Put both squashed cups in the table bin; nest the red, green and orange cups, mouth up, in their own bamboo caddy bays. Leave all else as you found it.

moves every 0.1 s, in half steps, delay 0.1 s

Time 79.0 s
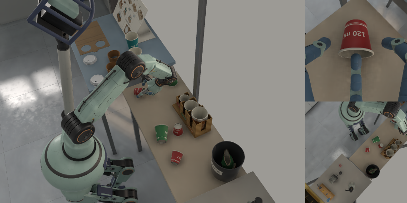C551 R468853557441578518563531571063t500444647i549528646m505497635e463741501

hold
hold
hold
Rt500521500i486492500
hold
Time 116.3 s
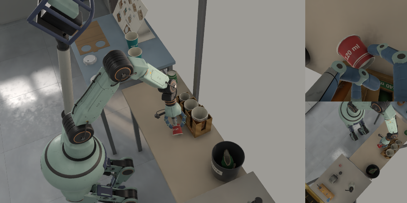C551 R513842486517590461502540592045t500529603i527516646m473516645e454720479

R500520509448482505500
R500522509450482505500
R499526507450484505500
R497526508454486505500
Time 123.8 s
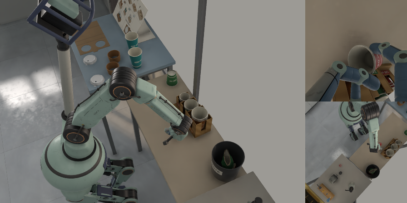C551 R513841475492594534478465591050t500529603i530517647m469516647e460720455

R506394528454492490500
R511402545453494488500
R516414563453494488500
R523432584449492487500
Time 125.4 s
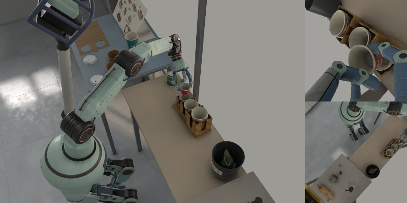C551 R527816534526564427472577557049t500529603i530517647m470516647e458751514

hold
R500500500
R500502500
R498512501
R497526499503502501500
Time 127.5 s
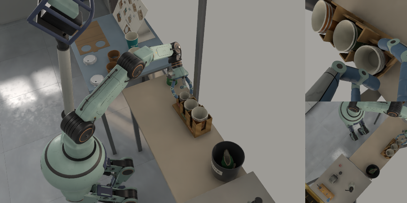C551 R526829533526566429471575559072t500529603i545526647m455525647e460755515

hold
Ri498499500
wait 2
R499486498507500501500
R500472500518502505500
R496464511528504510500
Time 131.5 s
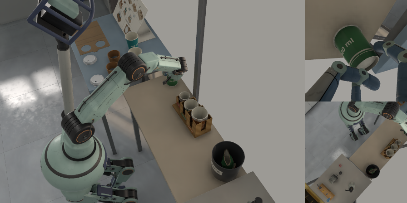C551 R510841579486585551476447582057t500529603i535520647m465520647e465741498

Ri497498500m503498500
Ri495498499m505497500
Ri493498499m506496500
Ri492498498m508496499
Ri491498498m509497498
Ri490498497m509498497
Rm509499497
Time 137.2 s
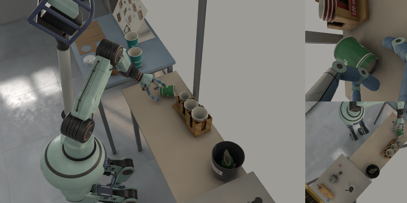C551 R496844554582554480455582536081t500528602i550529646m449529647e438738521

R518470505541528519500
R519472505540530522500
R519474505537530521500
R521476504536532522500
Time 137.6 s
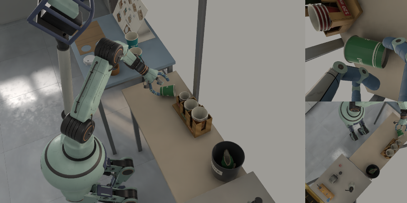C551 R499838556568571483455559568081t500529603i550529646m449529647e439729512

R523478503536534522500t500500499
R524480500533536521500
R524482500529538522500
R525486502527540523500t500500501
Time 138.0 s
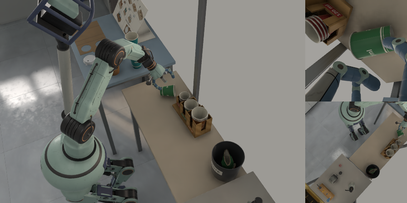C551 R503834556552585487469533589081t500529602i550529646m449529647e442725504

R525488502527540523500
R524488500526542524500
R525490498522542525500
R526492500519542524500
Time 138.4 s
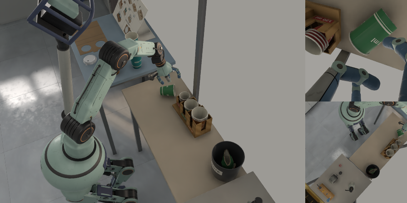C551 R508831557532594492495511599081t500529603i550529646m449529647e447725501

R526496500517544525500
R524500500514544527500
R524504500512546527500
R524510500511546526500
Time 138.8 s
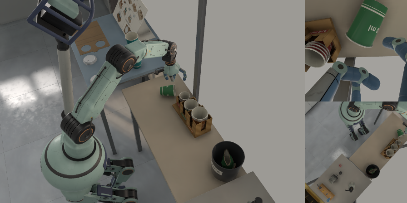C551 R513831557511599496526501596081t500529603i550529646m449529647e453730500

R518516496509544526500
R513520494507540525500
R507518497502530519500
R504514498501518513500
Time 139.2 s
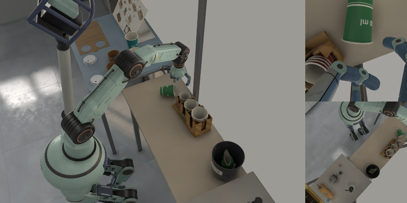C551 R516834557491600501555504584081t500529603i550529646m449529647e461739501

R501506497501508506500
hold
hold
hold
Rt500490518
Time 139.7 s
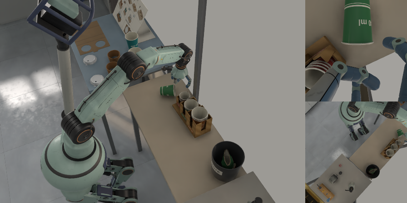C551 R516835556487599502559506580081t500529603i550529646m449529647e464742501

Rt500485526
Rt500484523
Rt500484515
Rt500482514
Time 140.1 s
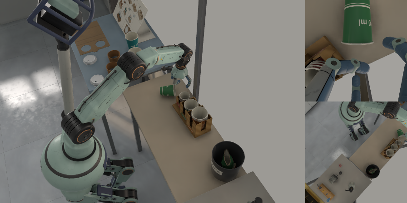C551 R516835556487599502559506581071t500514628i550529646m449529647e464742501

Rt500487507
Rt500489504
Rt500489502
Rt500489502
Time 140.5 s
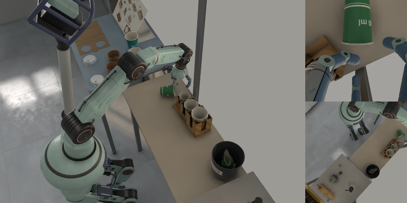C551 R516835556487599502559506581064t500497637i550529646m449529647e464742501

Rt500484505
Rt500473510
Rt500473508
Rt500486503i501501500m509495500
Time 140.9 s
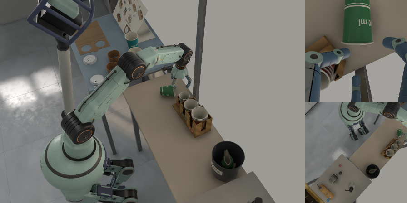C551 R516835556487599502559506581080t500474646i550529646m449529647e464742501

Rt500480500m515491500
Rt500479499m509495503
Rt500479499i501500500m515491499
Rm515491498
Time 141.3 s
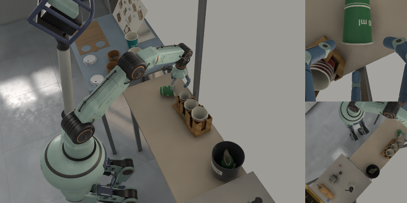C551 R516835556487599502559506581089t500448648i551530646m460523648e464742501

Rm516491496
Rm513492497
Rm512493498
Rm511494498
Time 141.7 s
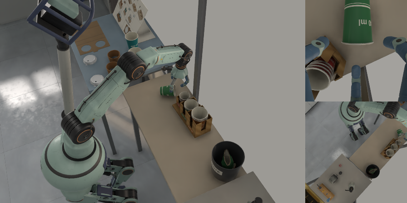C551 R516835556487599502559506581080t500441647i551530646m478512645e464742501

Rm511494497
Rm511494496
Rm511494496
Rm511494496
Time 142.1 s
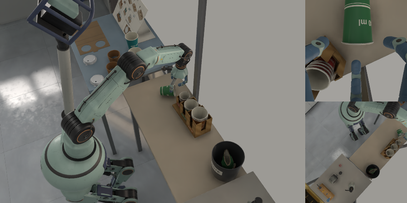C551 R516835556487599502559506581070t500441647i551530646m491505641e464742501

R500502500m510494495
R499514503m509495495
R498528505
R498542505
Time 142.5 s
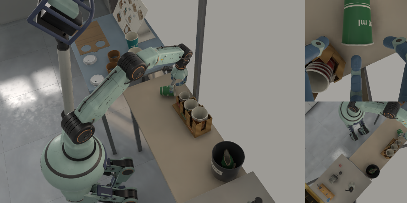C551 R516837557487599501559506581065t500441647i551530646m503499636e464743501

R499550503
R500546500
R500534500
R500522500
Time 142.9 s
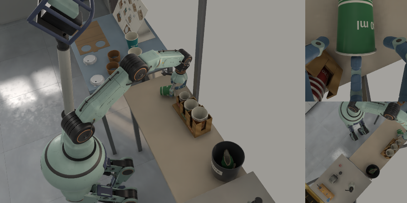C551 R516847557487599501559507581067t500441647i551530646m504498635e466747503

R500512500
hold
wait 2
Rt500514500i488493500
hold
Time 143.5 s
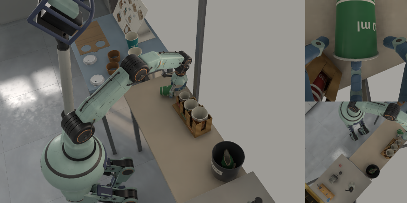C551 R516849557487599501559506581067t500441647i551530646m504498635e466749503

hold
hold
Rt500502500i497498500
Rt500503499i496497500
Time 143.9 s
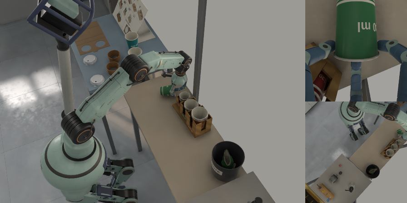C551 R516849557487599501559506581050t500454647i541524647m504498635e466749503

Rt500504499i495496500
Rt500505499i494496499
Ri494495499
Rt500505500i494494499
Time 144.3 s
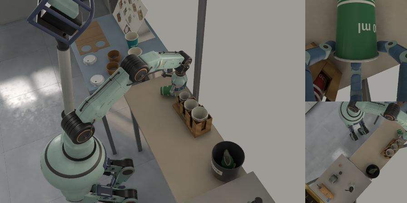C551 R516849557487599501559506581048t500455646i538523647m504498635e466749503

Ri496493499
hold
R500498500499500498500
R500482500499502492500
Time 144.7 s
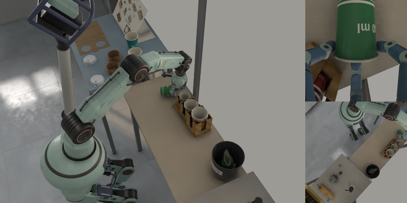C551 R516849557487599501559506581047t500455647i538522646m504498635e466749503

R498460501495504483500
R495428498492506471500
R495404493487508460500
R497396484486508454500
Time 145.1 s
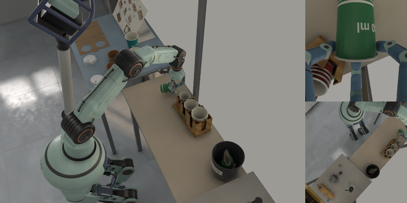C551 R516838557504600497562500578046t500456647i538522646m505498635e461740502

R502398475485508450500
R508410464485510450500
R515422454483510451500
R520438446483510451500
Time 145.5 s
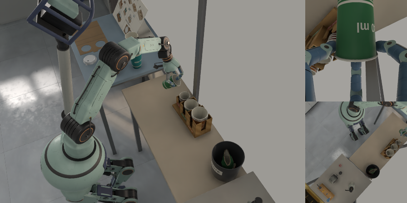C551 R518817550539591486565484575046t500456647i538521646m505498635e448723497

R524450439483510451500
R524460435482510449500
R526470434484510448500
R527478432484510448500
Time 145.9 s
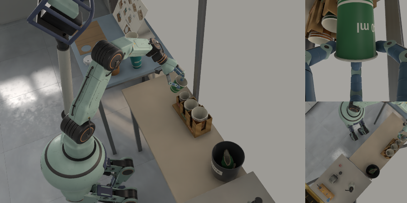C551 R524806536568568473561469573046t500456647i538521646m505498635e442717492

R530486428485510450500
R531494430484510453500
R528500435485510456500
R520504456491506469500
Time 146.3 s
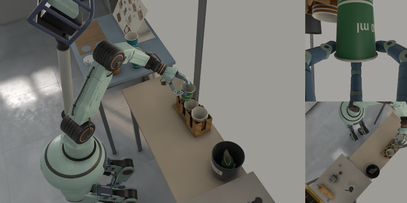C551 R531802521584537462552456573046t500456647i538521646m505498635e443718492

R510506478495502485500
hold
hold
hold
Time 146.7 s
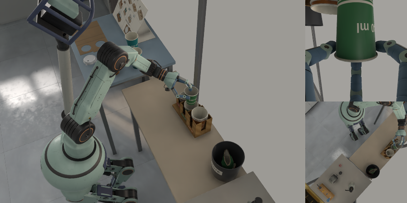C551 R533803517587527459549453573046t500456647i538521646m505498635e446721494

R500514500500502500500
R501528502502504499500
R503546501503506501500
R504562498504506500500
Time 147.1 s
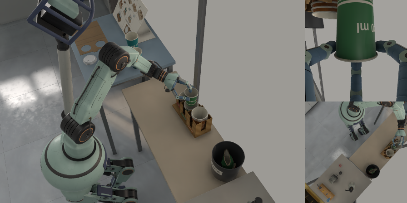C551 R533807517587527458550452572046t500456647i538521646m505498635e448723495

R502562499
R500554500
R499542498
R499532498
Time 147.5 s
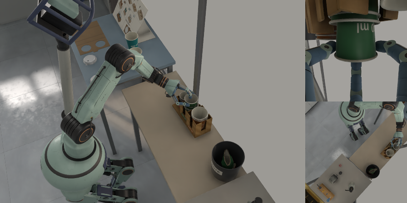C551 R533819517586528456552451570046t500456647i538521646m505498635e452730501

R500520500
R500510500
R500504500
hold
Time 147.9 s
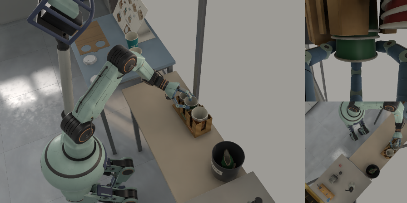C551 R533823516586528457551451570046t500456647i538521646m505498635e454733503

hold
Rt500487500i510506500
Rt500475498i517510500
Rt500473497i517510499
Rt500492499i509506499
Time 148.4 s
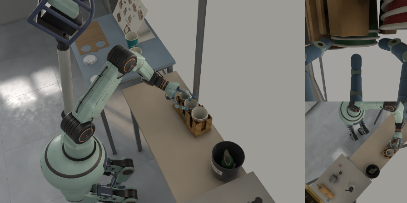C551 R533823516586528457551451570065t500439646i549527647m505498635e454733503

Rt500507501i499500500
Rt500512502i496498501
Rt500508501i495498501
hold
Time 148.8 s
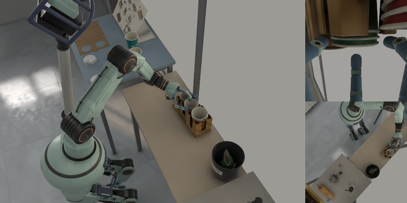C551 R533823516586528457551451570066t500441647i551529647m505498635e454733503

hold
R499482498t500501500
R495460498
R479434492
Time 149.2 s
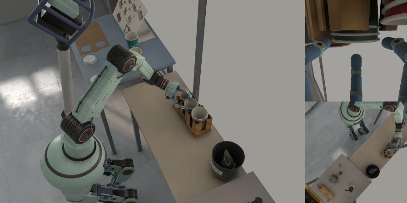C551 R533820516586528457551451570063t500443647i549529647m505498635e454732502

R462416484
R446412476500502500500
R433420472
R425436469
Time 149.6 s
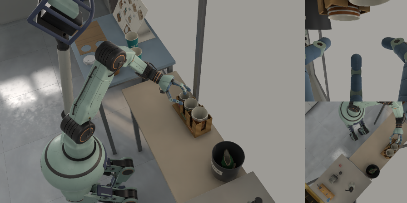C551 R524803512586528457552451570063t500444647i549529647m505498635e445719493

R423448468
R438464473
R460482483
R482494493
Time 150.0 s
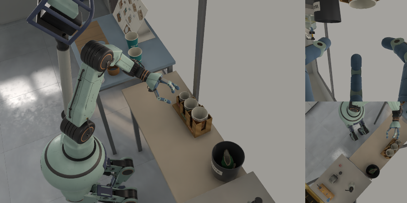C551 R510793506586528457552451570063t500444647i549529647m505498635e434709483

hold
hold
R500500500
Rt500505500i496497500m484509508
Rt500493500i506503500m443532512
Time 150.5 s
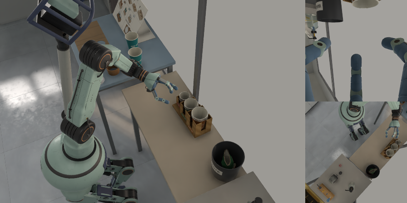C551 R508793505585528456552451570063t500444647i549529647m505498635e432708482

Rt500481500i517510500m437536512
Rt500473500i523513500m449529506
Rt500481500i517510499m470517498
Rm483510497
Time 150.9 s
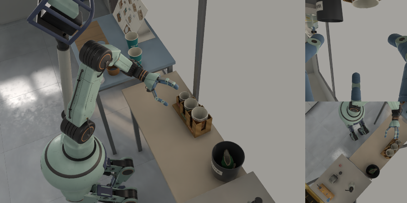C551 R508793505585528456552451570122t500427647i563536648m447531650e432708482

Rm490506497
hold
hold
hold
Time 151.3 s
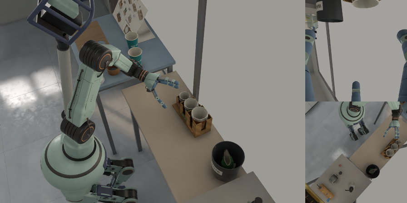C551 R508793505585528456552451570142t500418647i571541647m430540647e432708482

hold
hold
hold
hold
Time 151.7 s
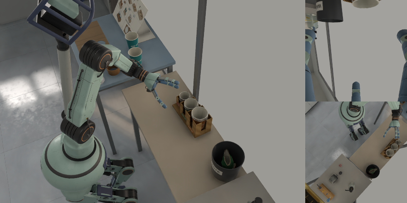C551 R508793505585528456552451570142t500418647i571541647m429541647e432708482

hold
hold
hold
hold
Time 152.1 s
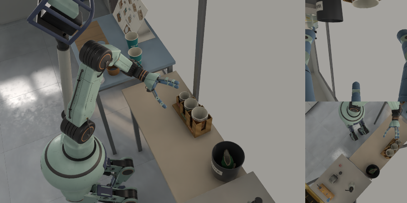C551 R508793505585528456552451570142t500418647i571541647m429541647e432708482

done
